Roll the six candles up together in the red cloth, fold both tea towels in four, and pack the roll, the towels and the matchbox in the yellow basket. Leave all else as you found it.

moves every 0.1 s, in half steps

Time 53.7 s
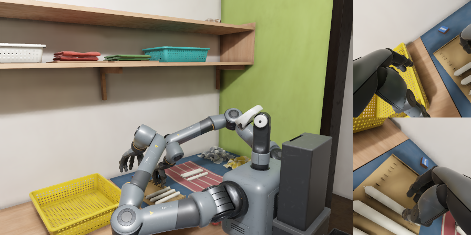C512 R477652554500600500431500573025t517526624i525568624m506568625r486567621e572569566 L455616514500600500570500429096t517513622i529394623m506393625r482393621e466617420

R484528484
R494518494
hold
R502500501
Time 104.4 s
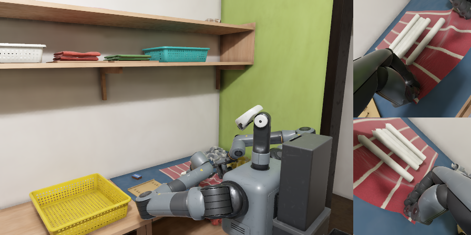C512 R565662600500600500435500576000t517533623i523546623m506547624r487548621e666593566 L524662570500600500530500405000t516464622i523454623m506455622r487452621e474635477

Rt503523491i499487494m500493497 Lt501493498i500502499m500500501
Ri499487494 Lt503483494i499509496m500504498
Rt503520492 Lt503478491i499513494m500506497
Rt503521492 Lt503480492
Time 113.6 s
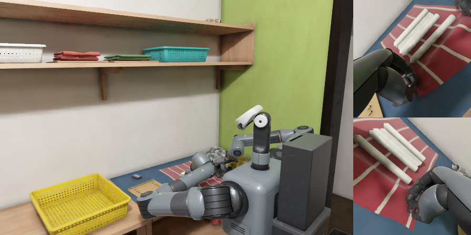C512 R563663603500600500435500576000t518545618i524555621m506564622r486562621e664592568 L523662570500600500540500408000t518455618i524443621m506436623r486436621e476636479

R500500500500500500500t499487505i501507503m500503502r500500501 L500500500t502489496r500502500
Rt500496502i500501501m500501501r500498500 Lt501494498i500505499m500505499r500503500
Rt501508498i500494499m500498500 Lt501494498i499507499m500504500r500503500
Rt502517494i499491497m500495499 Lt501493498m500504500r500503500
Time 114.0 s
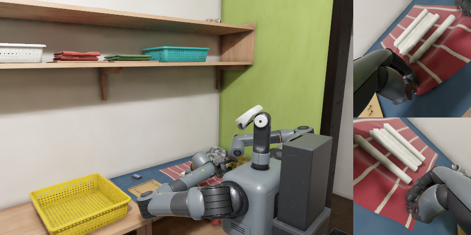C512 R563663602500600500435500576000t518544619i524555622m506563623r486560621e664592567 L523662570500600500540500408000t518453618i524443623m506440622r486440621e475636479

Ri499492497m500495499r500498500 Lt501492497i499508497m500504499r500504500
Rt499485504i501511502m500502502r500505500 Lt501494499i499507498m500504500
Ri501513503 Lt501499500i500504499m500502500r500503499
Ri501513503m500504502 Lt500502502i500502500
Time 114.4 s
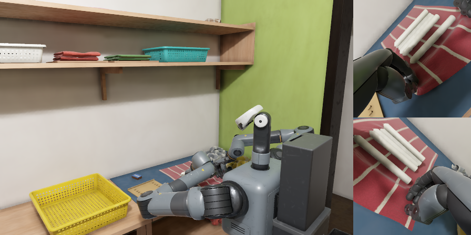C512 R564663602500600500435500576010t517535622i525561624m506562624r486563621e664592567 L523662570500600500540500408000t518454619i524444623m506441623r487444621e476635479

Rt500492502i501511502 Lt500504502i500501500m500501500r500502500
Rt500494502i501510502m500503501 Lt500505502i500500501m500500501
Lt500505502r500502500
Rt500495501m500502501 Lt500505502
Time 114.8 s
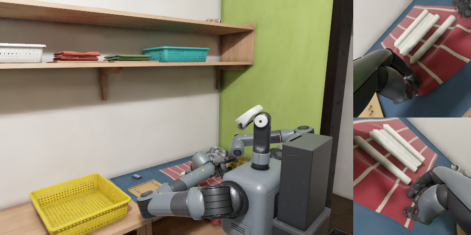C512 R563662602500600500435500576018t517531623i525567625m506565625r486564621e665592567 L523662570500600500540500408000t517459622i524444624m506441624r487446621e476635479

Rt500495501 Li500499500
Rt500495501m500499500 Lr500501500
Rt500495501i500504501
Rt500495501i500503501 Lt500502501
R500502500i500502501 L500498500i500499501
R500496500t500495501 L500494500
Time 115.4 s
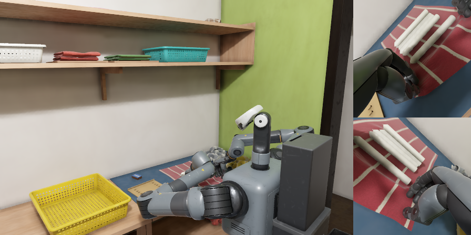C512 R563662602500600500435500576020t517529624i525567625m506564625r486564621e664592567 L523662570500600500540500408003t517462623i524443624m506441624r487447621e475635479

R500492500i500501500 L500490500r500501500
R500486500t500501500i500499500 L500486500m500501500
R500488500t500503499i500497499 L500490500t500505500i500497500m500498500r499492500
Ri500497499 Lt500508500i501493500m500494500r499493499
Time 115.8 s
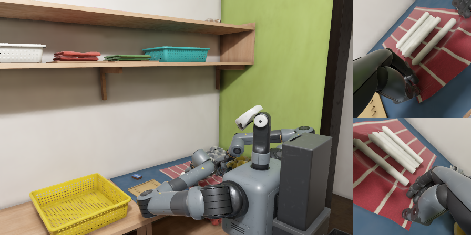C512 R564660602500600500435500576022t517527624i525567625m506564625r486564621e665592567 L523660570500600500540500408005t517464624i524442625m506441624r487446621e475635479

Rt500502499i500497499 Lr499493500
Rt500501500 Lr499494500
Rt500499500i500501500m500502500r500502500 Lt500501500i500499500m500500501
Rt500493500i501507500m500508500r499507500 Lt500505500i500495500m500495500r499492500
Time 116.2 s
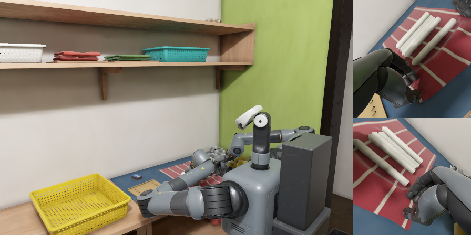C512 R563660603500600500435500576019t517529624i525564625m506564625r486565621e665592567 L523660570500600500540500408018t517470624i525436625m506436624r486437621e475635479

R501500498t500488500i501513500m500513500r499511500 L497500501t500511500i501490500m500489500r499489500
R502500496r499510500 L496500503i501490500r499490500
R503502495 L496500503
R502502492t500497500 L496500503
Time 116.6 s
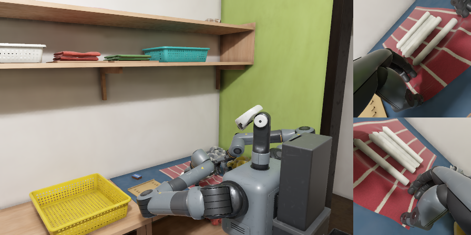C512 R564660602500600500435500576042t517518624i526577625m506577625r485576621e666592566 L522660570500600500540500408038t517480624i526426625m506425624r485426621e475634479

R502500492500502500500 L494500503500502500500
R503500495
R502500496 L497500501
hold
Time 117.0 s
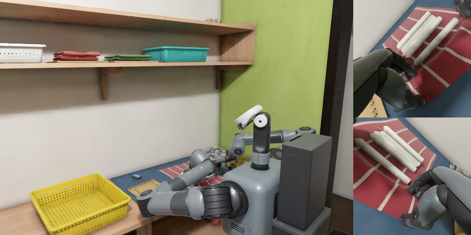C512 R564660601500600500435500576044t517517624i526577625m506577625r485577621e666593566 L521660571500600500539500408040t517481624i526425625m506425624r485425621e475634479

R501500498
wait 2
R499502502 L500500500
L500502500
R496504503 L500506500
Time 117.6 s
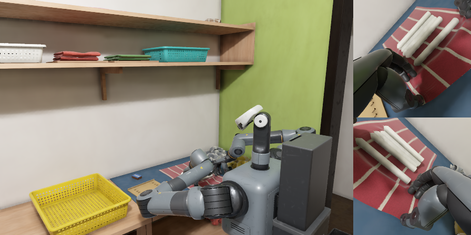C512 R564661601500600500435500576044t517517624i526577625m506577625r485577621e666593566 L521660571500600500539500408040t517481624i526425625m506425624r485425621e475634479

R495506504 L500508500
R497506505 L500508500
R497506505 L500506500
R496506503 L500504500
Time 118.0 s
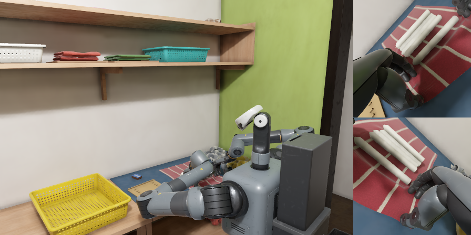C512 R563662602500600500435500576044t517517624i526577625m506576624r485577621e665592567 L521661571500600500539500408040t517481624i526425625m506425624r485425621e475635479

L500504500
R499504502 L500504500
hold
Rm500501500
hold
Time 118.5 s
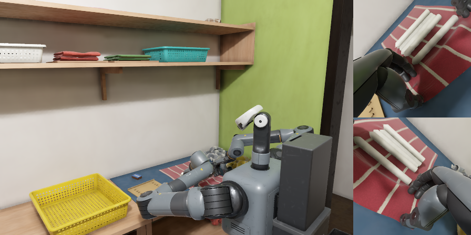C512 R563662602500600500435500576044t517516624i526577624m506577624r485577621e664591568 L521662571500600500540500408040t517481624i526425625m506425624r485425621e475635478

hold
R500504500t500501500m500502501 L500502500
L500504500
hold
L500506500
R499506502
Rm500502500 Lt500501500
Li500501500
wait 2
Rt500505500i500495500m500496500r500495500 Lt500496500i500505500m500505500r500504500
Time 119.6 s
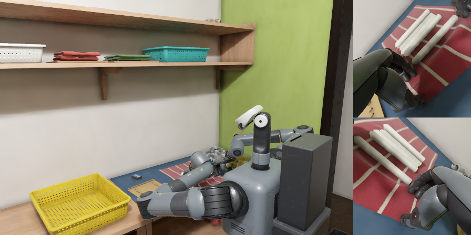C512 R563662602500600500435500576044t517516624i526577624m506577624r485577621e664591568 L521662571500600500540500408040t517481623i526425625m506425624r485425621e475636478

hold
Rm500495500r500495500 L500504500m500505500r500504500
Rt500501500i500495500m500495500r500495500 L500506500498500499500t500496500i500501500m500505500r500504500
R501504503m500495500r500495500 Lt500496500m500505500r500504500
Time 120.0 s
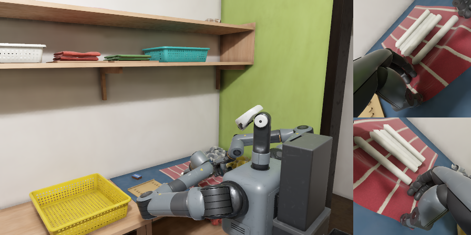C512 R563662602500600500435500576039t516516624i526571625m506571624r485570621e664591568 L521662571500600500540500408032t517478624i526426625m506432624r485431621e475636478

Ri500495500m500495500r500495500 Lt500496500m500505500r500504500
Ri500495500m500495500r500495500 Lt500495500m500505500r500504500
R502506501i500495500m500495500r500495500 L499504502t500495500m500505500r500504500
Ri499494500m500495500r500495500 Lt500494500m500505500r500504500
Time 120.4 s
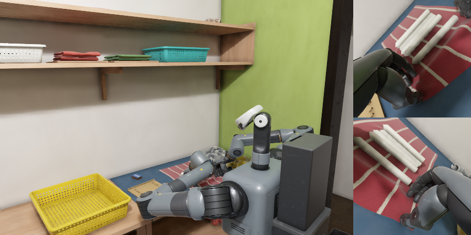C512 R563662602500600500435500576034t517516624i525568625m506565624r486563621e664591568 L521662571500600500540500408026t517474624i526425625m506438625r486436621e475636478

Ri499493500m500495500r500495500 Lt500494500m500505500r500504500
Ri500498499m500495500r500495500 L500506500t500494500m500505500r500504500
Rm500495500r500495500 Lt500493500m500505500r500504500
Rm500495500r500495500 Lt500492499m500505500r500504500
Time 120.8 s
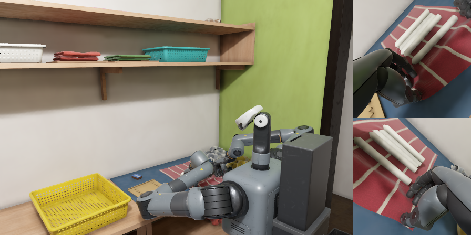C512 R563662602499600500435500576029t517517624i525567625m506560625r486558621e664591568 L521662571500600500540500408021t516472625i526426625m506443625r486440621e475635478

Rm500495500r500494500 Lt500491499m500505500r500504500
Rm500495500r501494500 L496504503t501490499m500505500r500504500
Ri500501500m500495500r501494500 Lm500505500r500504500
Rm500494500r500495500 L498506504t501491499m500505500r500504500
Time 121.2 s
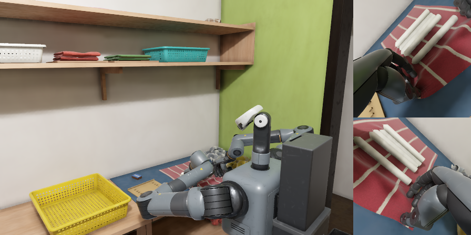C512 R563662602500600500435500576026t517517624i525567624m506554625r487550621e664591568 L521662571500600500540499408011t517466625i526426625m506449625r487446621e475635478

R500508500m500494500 Lt500491499r500504500
Rt500508499i500498500m500499499r500505499 Lt500492499m500502499r500504500
R504506497t501513498i500495499m500498498 Lt500495499i500502500m500502499r500502500
R504506497t501513498r500504500 Lt501492497i500505499m500504498r500498500
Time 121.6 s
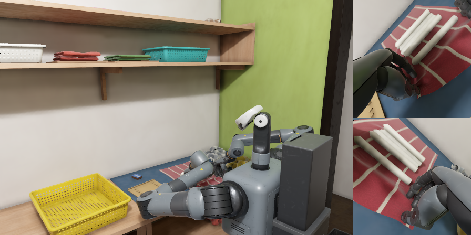C512 R563662602500600500435500576017t517524623i525564624m506551624r487553620e664591568 L521662571500600500540500408007t517462625i526427625m506450626r487449621e475635479

Ri500496499m500498499 Lt501489496i499507499m500505498
R499506502t500507499i500497500m500498500r500499500
Ri500497500
Rt500505500i500497500m500498500r500499500
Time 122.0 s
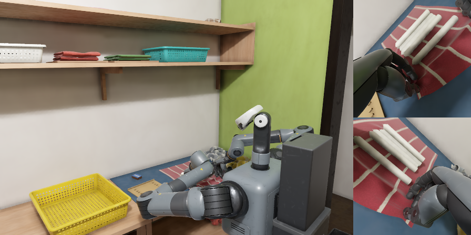C512 R563663602500600500435500576010t517529622i525562624m506549624r487553621e664591568 L521662571500600500540500408001t518459623i525433624m506450625r487447621e475635479

Rt501505500r500498500
Ri500496500m500498500r500498500
Rt500503500m500498500r500497500
Rt500503499i500495499m500497500
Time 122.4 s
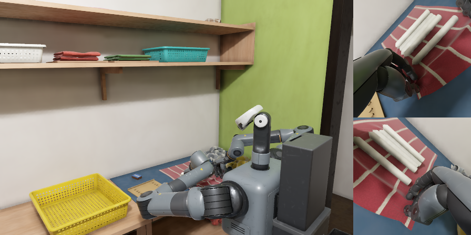C512 R563662602499600500435499576003t517535622i525561625m506547624r487550621e664591568 L521662571500600500540500408001t518459623i525433624m506450625r487447621e475635479

Rt500503500i500495499r500497500
R500500500500500500500t499498501i500501500m500501501 L500500500500500500500
R500500500t499501502i500501500
Rt500502501
Rt500504500
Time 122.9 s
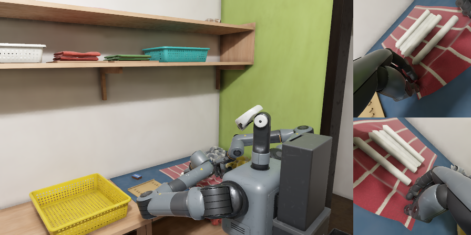C512 R563662602499600500435499576002t517536624i525561624m506547625r487548621e664592568 L521662571500600500540500408000t518458623i525433624m506450626r487447621e475635479

Rt500506500
hold
Rt500506500 Lt501485494i500504499m500508496
Rt500508499 L499502502t502475488i499510497m500511494
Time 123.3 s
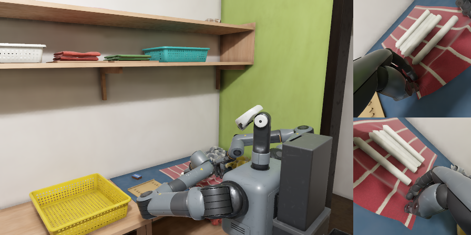C512 R563662602499600500435499576000t517538625i525561624m506548625r487548621e664591567 L521662571500600500540500408000t518456623i525434624m506450626r487447621e475635479

Rt500506499r500501500 Lt503472485i499512496m500512493
Rt501513496i500495499m500496498 L500504500t502477487
Rt503523490i499488496m500493496 Lt502479488
Rt505532484i499483494m500490494 Li499512496
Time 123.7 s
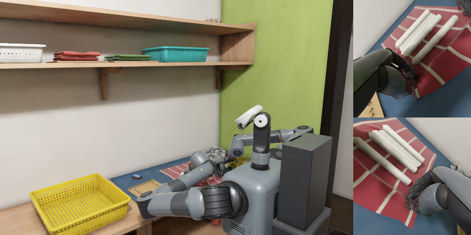C512 R563662602499600500435499576000t518546623i525558624m506548625r487548621e664591568 L521662571500600500540500408000t519449620i525435624m506453624r487447621e475636478

Rt504529484i499485494m500490494r500499500
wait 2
R500500500 L500500500
R500498500 L500496500
R500494500 L500492500
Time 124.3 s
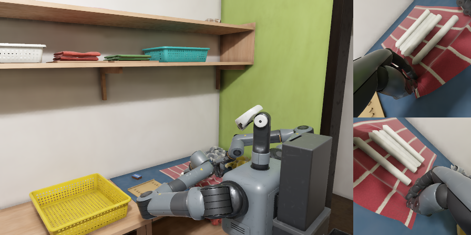C512 R563662602499600500435499576000t517548622i525559624m506548624r487547621e664591567 L521662571500600500540500408000t519449620i525435624m506453624r487447621e475635479

R500490500 L502490501
R500490500 L502490501
R500490500 L500490500
R500490500 L498490499
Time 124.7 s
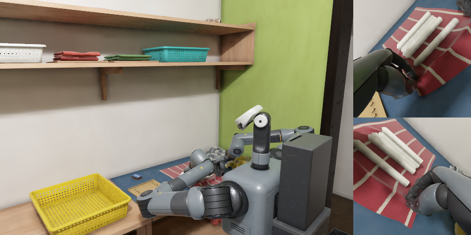C512 R563660602499600500435499576000t517548622i525558624m506548624r487547621e665592567 L521660571500600500540500408000t519449620i525434624m506453624r487447621e475635479

R500490500 L498488499
R500490500 L500490500
Rt504525486 L500494500
R500498500
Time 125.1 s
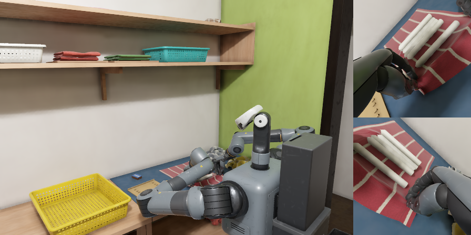C512 R563658602499600500435499576000t517548622i525558624m506548624r487547621e665592567 L521658571500600500540500408000t519449620i525434624m506453624r487447621e475634479

hold
L500500500
hold
hold
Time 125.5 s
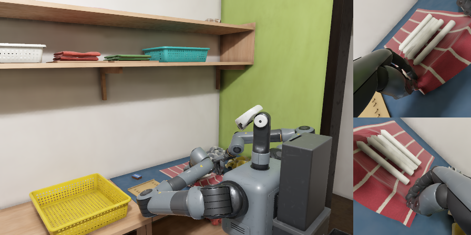C512 R563658602499600500435499576000t517548622i525558624m506548624r487547621e665592567 L521658571500600500540500408000t519449620i525434624m506453624r487447621e475634479

hold
hold
hold
hold
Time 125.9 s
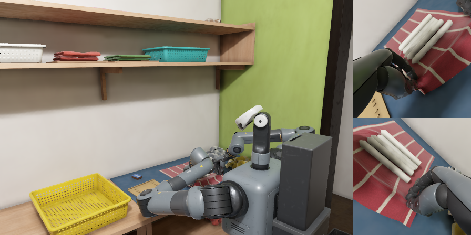C512 R563658602499600500435499576000t517548622i525558624m506548624r487547621e665592567 L521658571500600500540500408000t519449620i525434624m506453624r487447621e475634479

hold
hold
R498492504 L497492505
R493482508 L492484510
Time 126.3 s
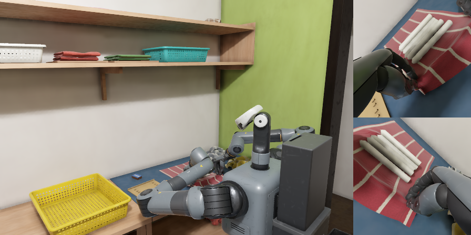C512 R563658603499600500435499576000t517548622i525558624m506548624r487547621e665592567 L521657572500600500540500408000t519449620i525434624m506453624r487447621e475634480

R488472514 L489474512
R486466517 L486466517
R484466521499500497500 L484466521498500499500
R482470524497500496500 L482468524
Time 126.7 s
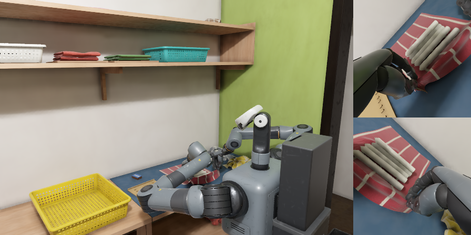C512 R560652606500600500435500576000t517548622i525558624m506548624r487547621e662590569 L519651575500600500539500408000t519449620i525434624m506453624r487447621e476630482

R478472527496500498500 L478472527496498498500
R477474529495500497500 L477476529494500499500
R479476530496500495500 L476478530494500499500
R477478529496500495500 L476478530495500497500
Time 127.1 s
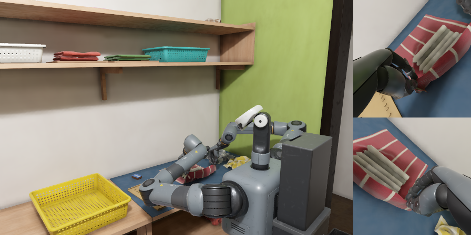C512 R555645612503600496435505576000t517548622i525558624m506548624r487547621e656586573 L513645581502600495540495408000t519449620i525434624m506453624r487447621e477625487

R476478530 L476478530495500497500
R475480532496500498500 L476480530496500498500
R475488532496500495500 L475486532496500498500
R475494532496500495500e459480516 L475494532495500497500
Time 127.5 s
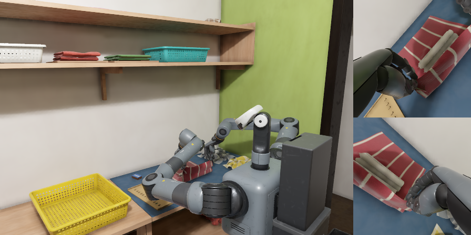C512 R550641619506600493435509576000t517548622i525558624m506548624r487547621e648582578 L508641588504600491539491409000t519449620i525434624m506453624r487447621e480621491

R480498528496500498500 L477498529
R485500519498500499500 L485500519498500499500
R492502510 L492500510
hold
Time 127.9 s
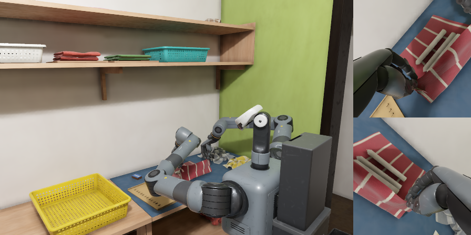C512 R547641624507599491436512576000t517548622i525558624m506548624r487547621e642580580 L505641593505599489539488409000t519449620i525434624m506453624r487447621e482619494

hold
hold
hold
hold
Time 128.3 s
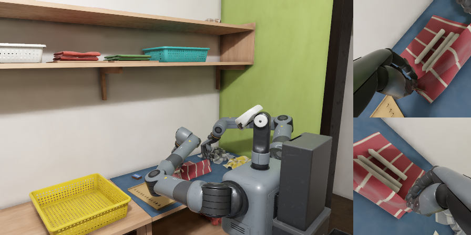C512 R547641624507599491436512576000t517548622i525558624m506548624r487547621e642580580 L505641593505599489539488409000t519449620i525434624m506453624r487447621e482619494

hold
hold
R501498498 L501500498
R506500494 L504502493
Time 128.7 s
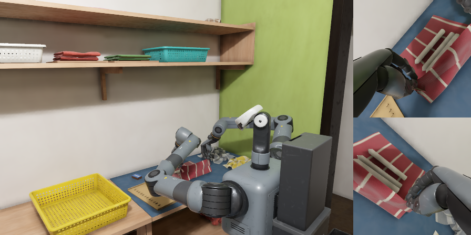C512 R547641624507599491436512576000t517548622i525558624m506548624r487547621e642580580 L505641593505599489539488409000t519449620i525434624m506453624r487447621e482619494

R510504485502500501500 L510504485502502501500
R517506477504500502500 L517504477504504502500e486506483
R523506471505500503500 L523506471505506503500
R525508468504500505500 L525510468505508503500
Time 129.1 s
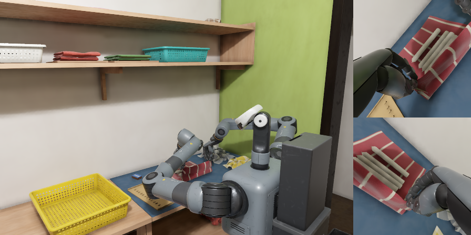C512 R549642620506600493435509576000t517548622i525558624m506548624r487547621e648582577 L508642589504600491537491408000t519449620i525434624m506453624r487447621e480621490

R524510470504500505500 L523512467505508503500
R523514471505500503500 L524514470506508501500
R521516470505500503500 L523516471506508501500
R521518470504500505500 L523518471506510501500
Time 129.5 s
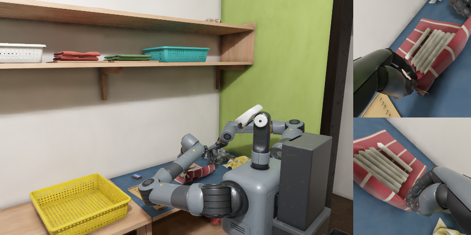C512 R554645614503600497435504576000t517548622i525558624m506548624r487547621e656585573 L513645582501600496532496405000t519449620i525434624m506453624r487447621e476626485

R522518473504500505500 L521518470504510500500
R522520473 L520520472502510501500
R521524475 L518522476502510501500
R517528477 L517526477500510500500
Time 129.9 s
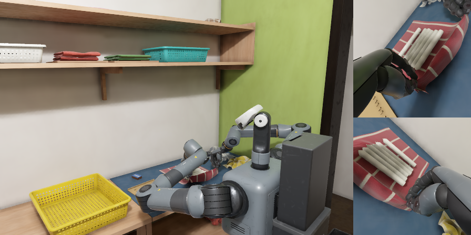C512 R560650607500600500435500576000t517548622i525558624m506548624r487547621e662589569 L518649576500600500524500403000t519448620i525434624m506453624r487447621e474630480

R515528481500500500500 L515530481500510500500
R508532489 L508534489500508500500
R502536496 L503534495500508500500
R499530502 L500530500498508499500
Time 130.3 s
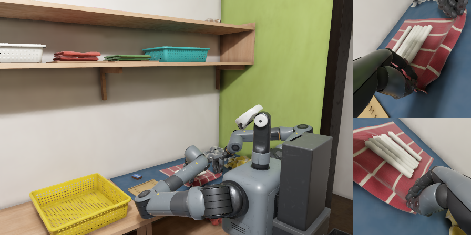C512 R562657604500600500435500576000t517548622i525558624m506548624r487547621e663590568 L520657573500600500517500401000t520448620i525434624m506454624r487447621e474634477

R499522502 L499522502
L500512500500502500500
R500502500 Lt501485491m500506497
R500500500 Lt502488493
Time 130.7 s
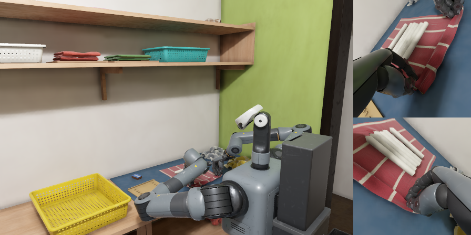C512 R561660605500600500435500576000t517548622i525558624m506547624r487547621e662590569 L520660573500600499515499401000t519442617i525436623m506458621r487447621e474636476

hold
hold
Rt503522488i499487494m500493495r500502500
R500498500t501506496i500496498m500504499r499509501
Rt500484501i501508500m500515501r498518501
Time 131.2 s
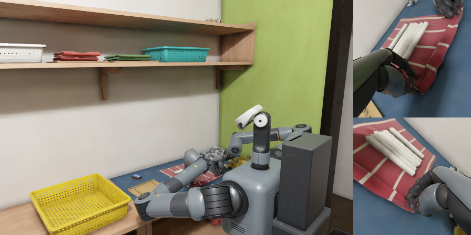C512 R561660605500600500435501576000t517548621i525559624m506551624r487553621e662590569 L520660573500600499515499401000t519442617i525435623m506458622r487447621e474636476

Rt500479502i501512501m500517501r498521500
Rt499472503i501512501
Rt499484501i501507501m500511500
Rt500493500i500502500
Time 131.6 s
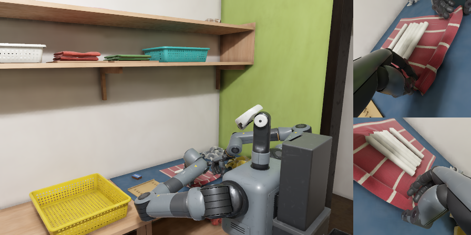C512 R561660605500600500435500576030t517523624i526571625m506567625r485571621e662590569 L520660573500600499515499401000t519442617i525435623m506458622r487447621e474636476

hold
hold
Rt500501500
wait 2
R500488500
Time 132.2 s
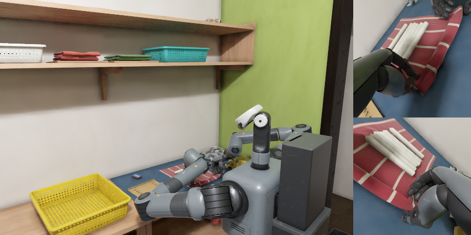C512 R561660605500600500435501576032t517523623i526571624m506571625r485571621e662590569 L520660573500600499515499401000t519442617i525435623m506458622r487447621e474636476

R498474499
R490462497
R480458498
R464474499500502500500
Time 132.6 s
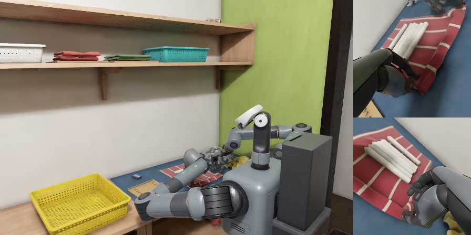C512 R558652604500600500435500576032t517523623i526571624m506571625r485571621e662589569 L520660573500600499515499401000t519442617i525435623m506458622r487447621e474636476

R449494497
R443502496502504501500
R443502496e438468530
R445502497500502500500 Le496494498
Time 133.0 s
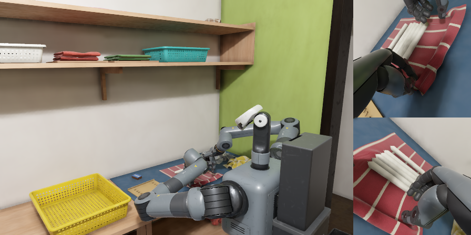C512 R548652604500600500437500578032t517523623i526571624m506571625r485571621e650583577 L520660573500600499515499401000t519442617i525435623m506458622r487447621e474636476

R443500496500502500500
R443504496500504500500
R446504498
R455502498502502501500
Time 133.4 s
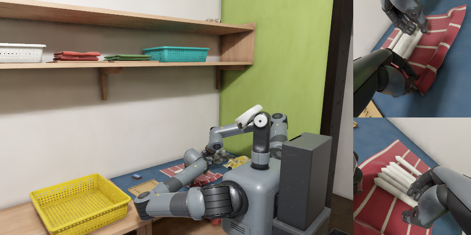C512 R534653603501600500439501579032t517523623i526571624m506571625r485571621e636578581 L519660573500600499515499401000t519442617i525435623m506458622r487447621e474635476

R470500497
R485500499
hold
hold
hold
